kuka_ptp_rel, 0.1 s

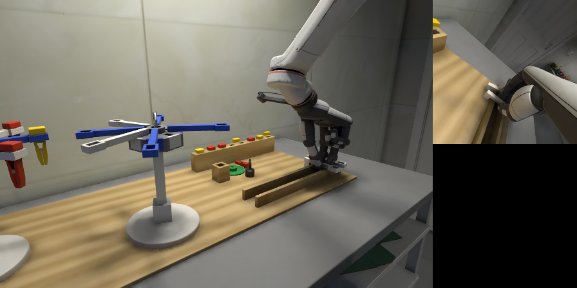R joints -3 36 96 -70 68 91, 660 -115 54, -10 -10 -99, 25 -97 8, 6, tips 21 54 176, 33 81 178, 9 81 177, -14 58 83, -30 58 75. Torso joints 461. Base. Camera 64 407 329, 91 -31 -29, -33 -94 -2

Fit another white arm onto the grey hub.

PTP_REL {A1 -0.05, A2 -0.98, A3 -0.22, A4 0.26, A5 0.96, A6 -1.38}
GRIP(0.0)
SET_ring({ring_x -0.5, ring_y 1.0, ring_z -1.1})
